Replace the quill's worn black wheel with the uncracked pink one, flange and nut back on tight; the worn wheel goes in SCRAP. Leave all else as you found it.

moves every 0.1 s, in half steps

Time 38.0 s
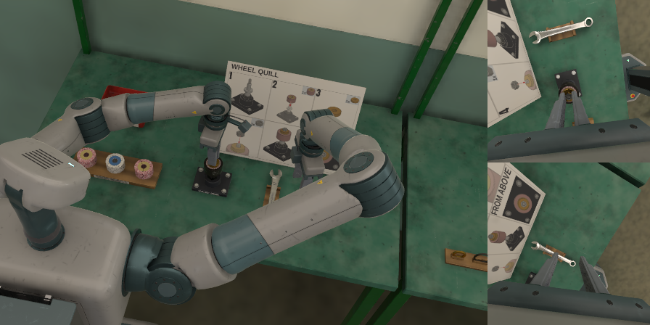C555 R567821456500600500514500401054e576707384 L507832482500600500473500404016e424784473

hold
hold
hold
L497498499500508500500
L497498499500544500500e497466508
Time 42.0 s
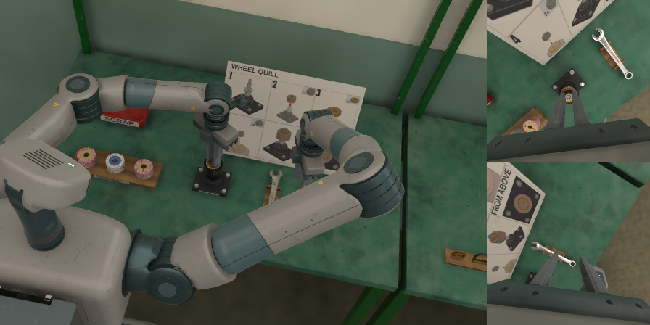C555 R567821456500600500514500401054e576707384 L507833482500600500577500436017e421767477

L497496499500376500500
L497496499500360500500
L497496499500354500500
L497496499500352500500
L497496497500352500500e507510497
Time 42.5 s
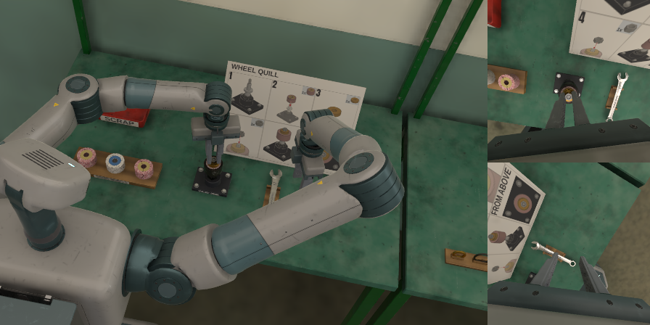C555 R567821455500600500514500401054e576707384 L507833482500600500597500525016e421767477

L497496497500352500500
L497496497500352500500
L495496498498352501500
L495496498498352501500
L495496498500352500500
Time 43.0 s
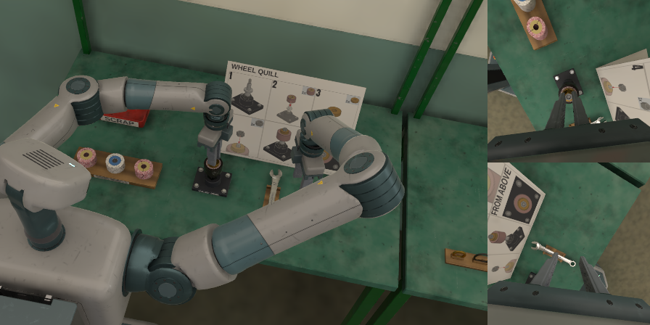C555 R567821456500600500514500401054e576707384 L507832482500600500531500595016e421768477

L495496498501350502500
L495496498501350502500
L495496498499350503500e510514493
L497496497498352501500
L497496497500352500500
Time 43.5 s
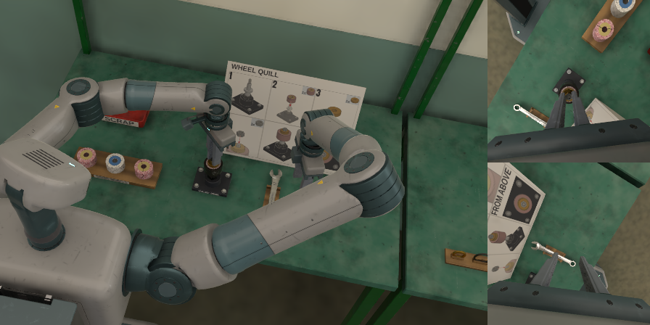C555 R567821456500600500514500401054e576707384 L507832482500600500436500577016e422770477

L497496497500352500500
L497496497501352502500
L496496495498352501500
L496496495498352501500
L496496495500352500500
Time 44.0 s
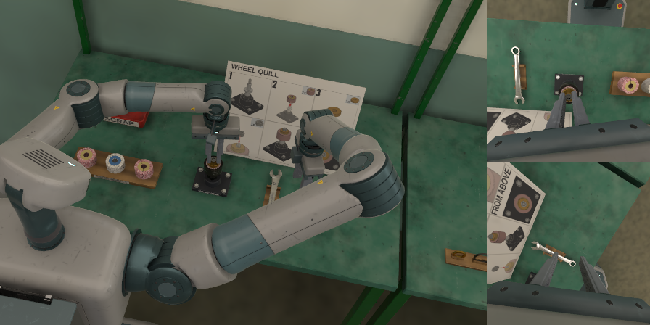C555 R567821456500600500514500401054e576707384 L507832482500600500401500487016e422771476

L497496497499352503500
L497496497498352501500
L497496497498352501500
L497496497500358500500
L497496497500396500500
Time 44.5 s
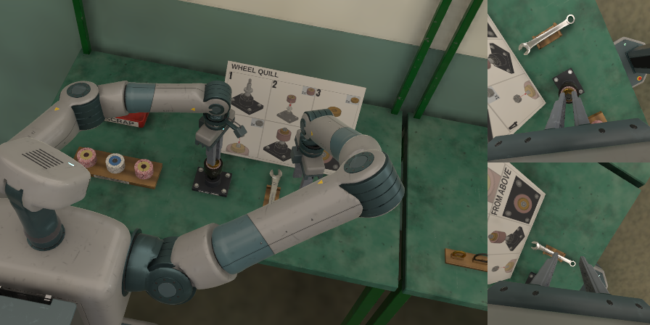C555 R567821455500600500514500401054e576707384 L507832482500600500456500410016e422773476

L497496497500440500500e511512495
hold
hold
hold
hold
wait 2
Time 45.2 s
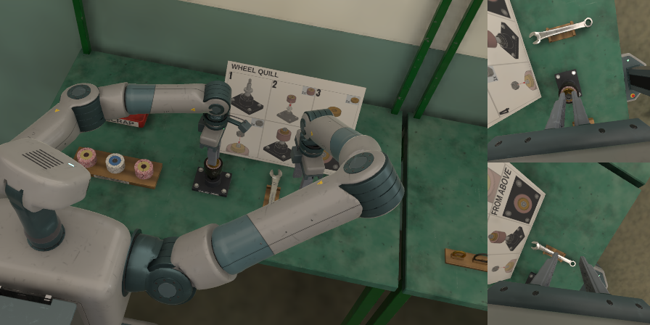C555 R567821456500600500514500401054e576707384 L507832482500600500472500404016e422774476

L497496497500500500514
hold
hold
hold
L497500499500524500500
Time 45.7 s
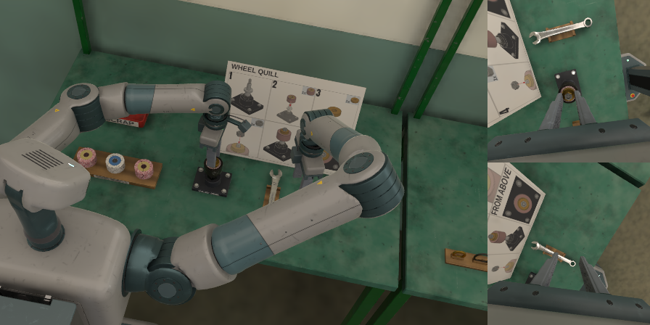C555 R567821455500600500514500401054e576707384 L507832482500600500472500404030e422774476

L499498498500566500500
L499498498500608500500
L498498496500632500500
L497498497500644500500
L497498497500646500500
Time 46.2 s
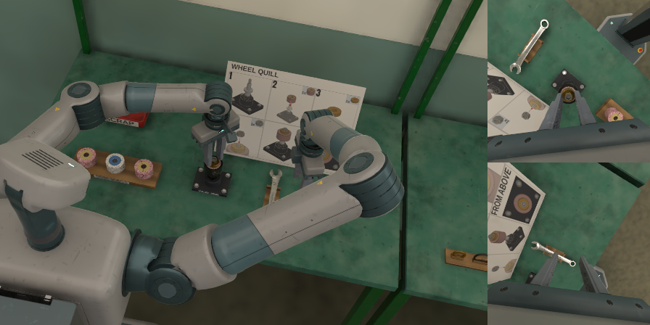C555 R567821455500600500514500401054e576707384 L507832482499600500414499448030e422772476

L497498499499648498500
L497498499499648498500
L497498499499648498500
L497496499501648497500
L497496497499648498500
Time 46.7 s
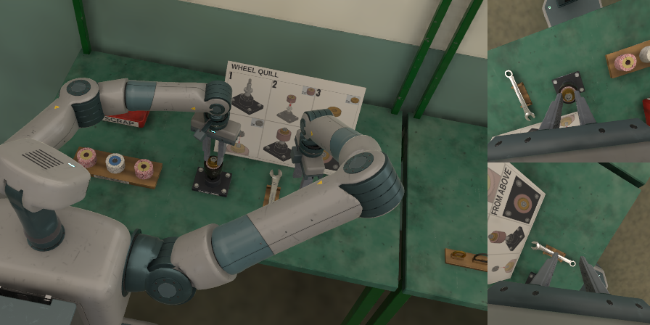C555 R567821456500600500514500401054e576707384 L507832482500600499406500535030e422770476

L497498497499650498500
L497498497500648500500
L497498499500648500500
L497498499502648499500
L499498498499648498500
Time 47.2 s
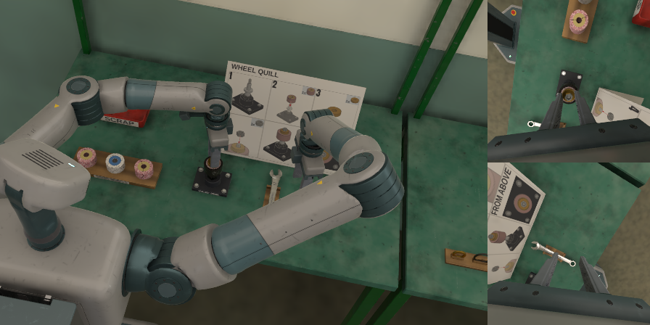C555 R567821456500600500514500401054e576707384 L507832482499600500480500598030e422768476

L498498496499650498500
L497498499499648498500
L497498499500648500500e503504497
L497498499500648500500
L497498497500648500500
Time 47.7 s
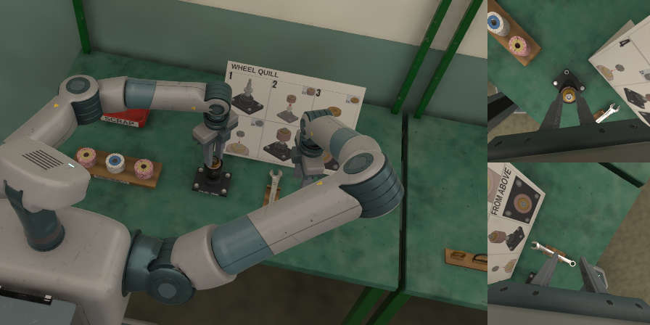C555 R567821455500600500514500401054e576707384 L507832482500600500579500562030e422768477

L497496497500648500500
L497496497499648498500
L497498499499648498500
L497498499499648498500
L497498499500650500500
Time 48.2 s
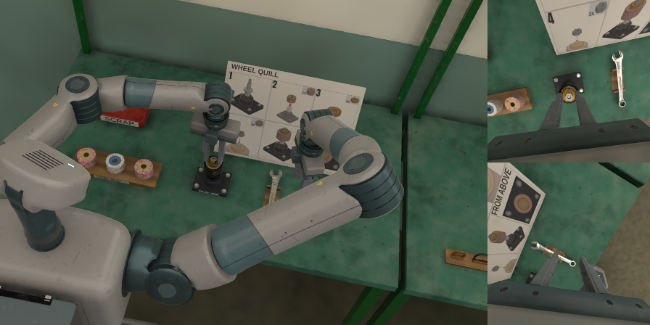C555 R567821456500600500514500401054e576707383 L507832482500600499594500467030e421767477

L497498499500626500500
L498498496500582500500
hold
hold
L497498499502504499480
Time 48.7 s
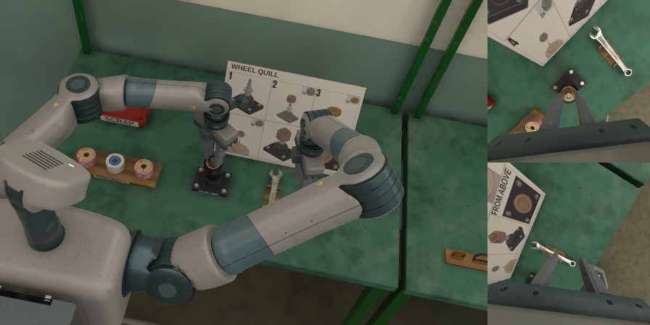C555 R567821455500600500514500401054e576707383 L507832482500600499570500428027e422767477

hold
hold
L497496499500500500500
L497496499500476500500
L497496499500432500500
L497496499500392500500
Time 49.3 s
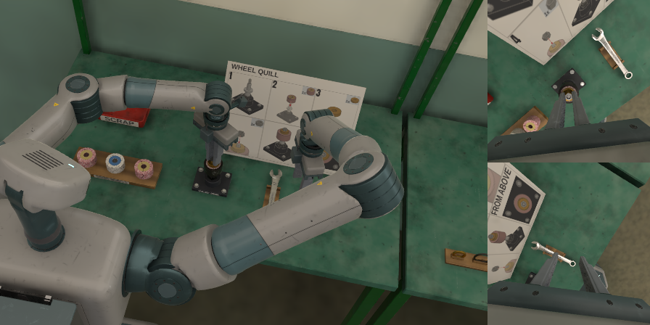C555 R567821455500600500514500401054e576707383 L507832482500600500577500436016e422766477

L497496499500366500500
L497496499500356500500e507510497
L497496499500352500500
L497496499501352502500
L497496499501352502500
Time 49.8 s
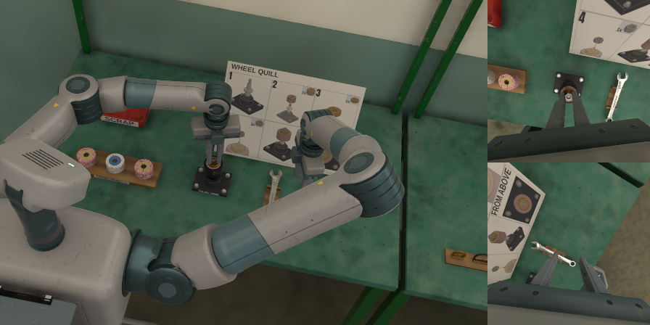C555 R567821455500600500514500401054e576707384 L507832482500600499597500525016e422768477

L496496500501352502500
L496496500500352500500
L495496498500352500500
L495496498500352500500
L495496498501352502500
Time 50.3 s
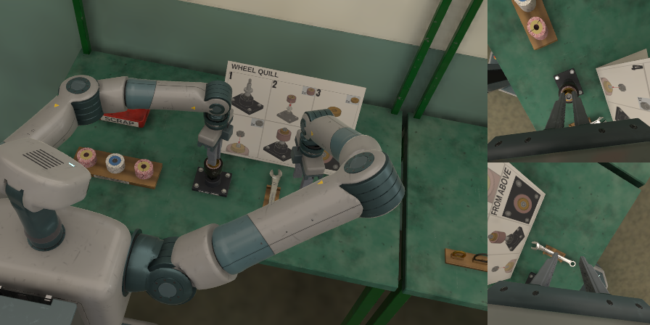C555 R567821455500600500514500401054e576707384 L507832482500600499531500595016e422768477

L495496498501352502500
L495496498501350502500e506512495
L495496498501350502500
L494496496501352502500
L494496496499352503500
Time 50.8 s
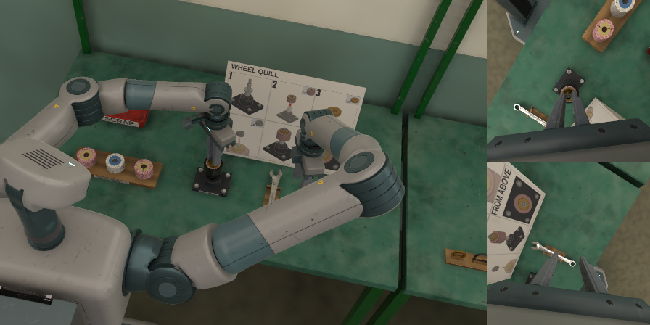C555 R567821456500600500514500401054e576707384 L507832482500600500444500583016e422770477

L494496496500352500500
L496496495498352501500
L496496495500352500500
L496496495499352503500
L496496495499352503500
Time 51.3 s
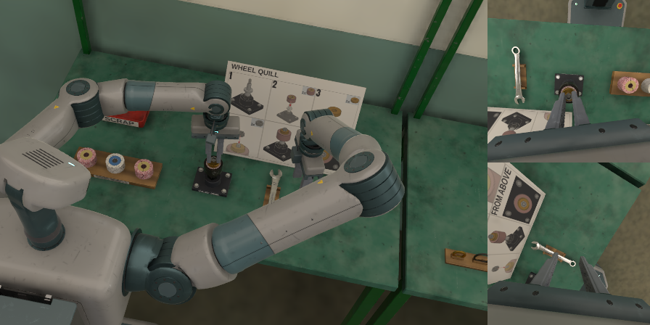C555 R567821456500600500514500401054e576707384 L507832482500600500401500487016e421771477

L496496495498352501500
L496496495500352500500e511516495
L497496497500352500500
L497496497498376501500
L498496496498418501500
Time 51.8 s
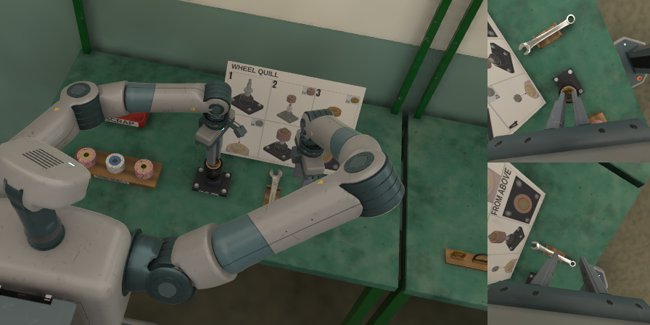C555 R567821456500600500514500401054e576707384 L507832482500600500456500410016e422773476

hold
hold
L498498496500496500500
hold
hold
hold
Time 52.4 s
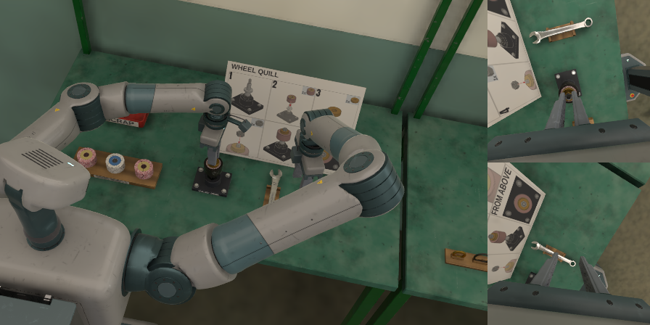C555 R567821456500600500514500401054e576707384 L507832482500600500473500404016e422774476

L498498496500500500514
hold
hold
hold
L496498500500524500500
